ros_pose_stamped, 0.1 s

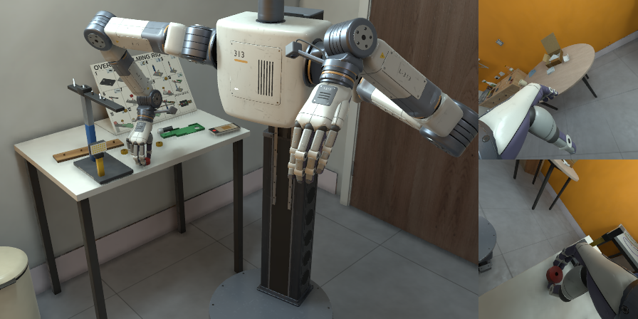R 60 -501 17, -1 0 -100, 96 26 -1, 35, tips 15 20 124, 24 71 125, 7 70 126, -10 40 66, -21 39 60. L 520 347 433, 0 0 -100, -100 0 0, 96, tips 15 12 123, 21 -106 124, 4 -106 125, -13 -107 122, -28 -104 102. Base. Camera 1275 678 841, -76 -48 -45, -54 84 0
right_pose: {position: {x: 0.0600, y: -0.5014, z: 0.0168}, orientation: {x: -0.607, y: -0.795, z: 0.002, w: 0.003}}
right_gripper: {position: 0.0349}
right_thumb: {thumb_x: 0.0155, thumb_y: 0.0204, thumb_z: 0.1242}
right_index: {index_x: 0.0237, index_y: 0.0710, index_z: 0.1252}
right_middle: {middle_x: 0.0065, middle_y: 0.0696, middle_z: 0.1256}
right_ring: {ring_x: -0.0097, ring_y: 0.0399, ring_z: 0.0660}
right_little: {little_x: -0.0214, little_y: 0.0392, little_z: 0.0600}
left_pose: {position: {x: 0.5196, y: 0.3471, z: 0.4329}, orientation: {x: 0.707, y: -0.707, z: 0.000, w: 0.000}}
left_gripper: {position: 0.0960}
left_thumb: {thumb_x: 0.0151, thumb_y: 0.0120, thumb_z: 0.1231}
left_index: {index_x: 0.0211, index_y: -0.1057, index_z: 0.1242}
left_middle: {middle_x: 0.0040, middle_y: -0.1062, middle_z: 0.1253}
left_ring: {ring_x: -0.0125, ring_y: -0.1069, ring_z: 0.1215}
left_little: {little_x: -0.0281, little_y: -0.1044, little_z: 0.1022}
base: {forward: 0.0000, left: 0.0000, turn_left: 0.000}

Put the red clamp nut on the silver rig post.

right_gripper: {position: 0.0265}
right_thumb: {thumb_x: 0.0154, thumb_y: 0.0236, thumb_z: 0.1242}
right_index: {index_x: 0.0237, index_y: 0.0660, index_z: 0.1252}
right_middle: {middle_x: 0.0065, middle_y: 0.0636, middle_z: 0.1256}
right_ring: {ring_x: -0.0097, ring_y: 0.0399, ring_z: 0.0656}
right_little: {little_x: -0.0212, little_y: 0.0392, little_z: 0.0601}
base: {forward: 0.0001, left: 0.0001, turn_left: 0.000}
